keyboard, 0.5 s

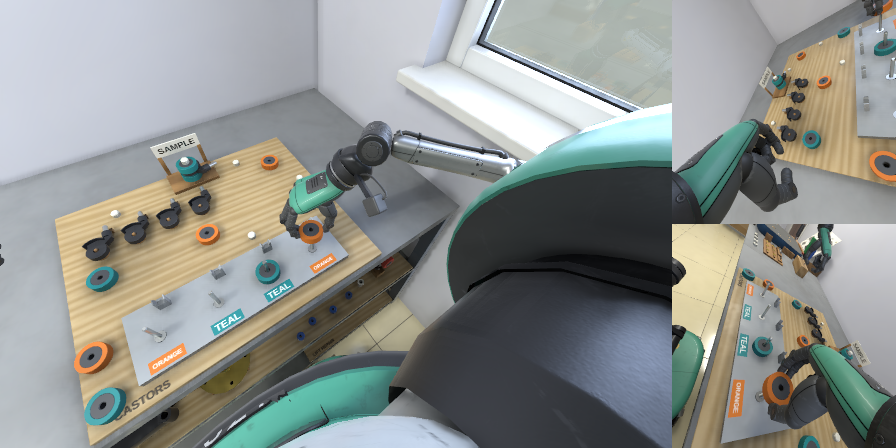R -31 448 306, -1 100 0, -99 -1 -14, 42, tips 15 17 125, 24 74 125, 7 74 125, -10 42 56, -22 42 51. L -515 399 155, 1 100 -1, -26 0 -97, 12, tips 17 -28 107, 17 -66 108, 7 -44 74, -10 -40 66, -22 -39 59. Base. Camera 554, 4 81 58, 100 -5 0

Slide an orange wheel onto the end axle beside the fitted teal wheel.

R> f4 x14 L> x1
